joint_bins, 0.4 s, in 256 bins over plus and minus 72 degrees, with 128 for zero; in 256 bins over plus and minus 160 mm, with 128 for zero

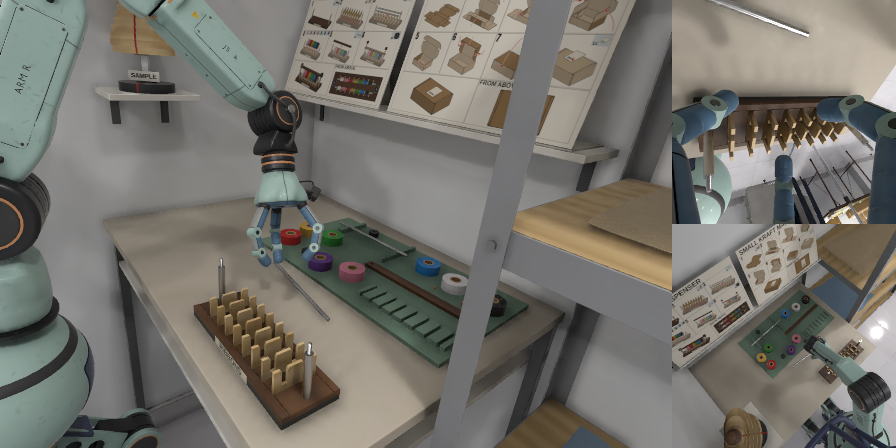R joints 12 5 118 -28 53 115, 339 -178 118, -13 -40 -91, -28 -87 42, 72, tips 0 -51 147, 34 20 142, -36 20 144. Torso joints 163. Base. Camera -11 -727 450, 60 71 -37, 78 -62 8

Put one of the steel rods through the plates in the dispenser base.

133 124 136 142 104 65 71 128 139 120 118 123 125 138 123 123 128 128 128 128
